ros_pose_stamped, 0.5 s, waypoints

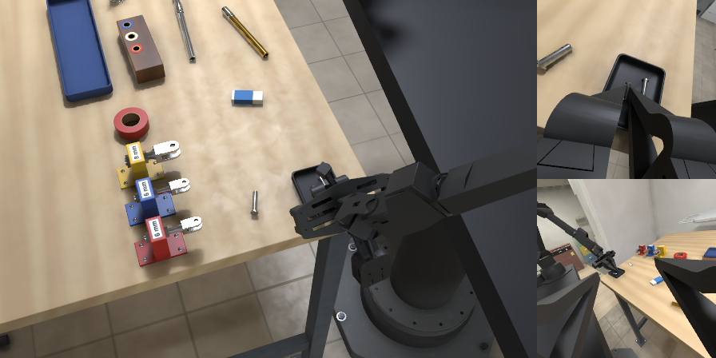R 257 -233 194, 56 83 -7, 83 -56 -3, 66. L 364 117 16, 16 -68 -71, -97 -22 -1, 4. Camera 559 610 789, -13 -57 -81, -98 22 1
right_pose: {position: {x: 0.2572, y: -0.2333, z: 0.1944}, orientation: {x: -0.652, y: -0.334, z: -0.597, w: 0.328}}
right_gripper: {position: 0.0660}
left_pose: {position: {x: 0.3641, y: 0.1173, z: 0.0161}, orientation: {x: 0.723, y: -0.578, z: 0.299, w: 0.233}}
left_gripper: {position: 0.0038}

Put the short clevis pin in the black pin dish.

right_pose: {position: {x: 0.2572, y: -0.2333, z: 0.1945}, orientation: {x: -0.652, y: -0.333, z: -0.597, w: 0.328}}
left_pose: {position: {x: 0.3641, y: 0.1173, z: 0.0161}, orientation: {x: 0.721, y: -0.579, z: 0.301, w: 0.233}}
left_gripper: {position: 0.0188}
